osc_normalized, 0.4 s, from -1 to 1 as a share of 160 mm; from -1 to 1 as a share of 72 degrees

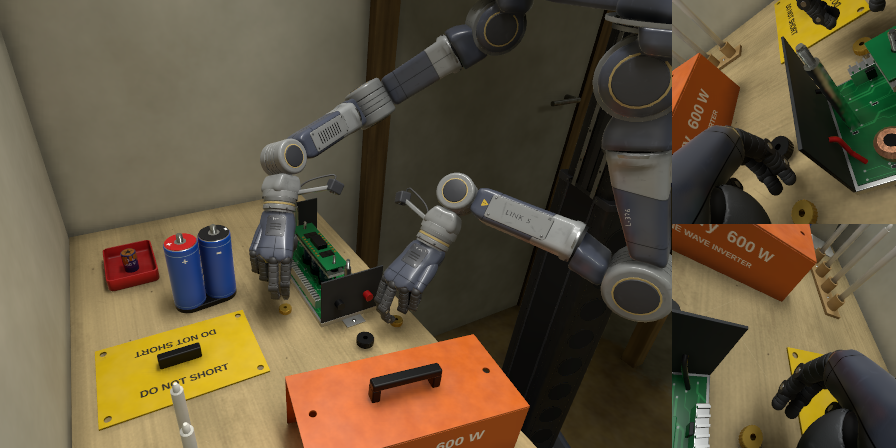R 540 42 67, 0 0 -100, 25 97 0, 37, tips 15 21 124, 23 72 125, 6 73 126, -10 40 66, -22 39 59. L 334 107 40, 0 0 -100, -85 -53 0, 37, tips 15 -20 124, 23 -73 125, 6 -73 125, -10 -40 66, -22 -39 60. Base. Camera 566 731 611, -15 -84 -51, -99 16 3

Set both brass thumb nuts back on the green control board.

[0.010, 0.016, -0.133, 0.001, -0.005, 0.020, 0.23, 0.000, 0.000, 0.000, 0.000, 0.000, 0.000, 0.000, 0.000, 0.000, 0.000, 0.000, 0.000, 0.000, 0.000, 0.000, 0.000, 0.000, 0.000, 0.000, 0.000, 0.000, 0.21, 0.000, 0.000, 0.000, 0.000, 0.000, 0.000, 0.000, 0.000, 0.000, 0.000, 0.000, 0.000, 0.000, 0.000, 0.000, 0.000, 0.000, 0.000]
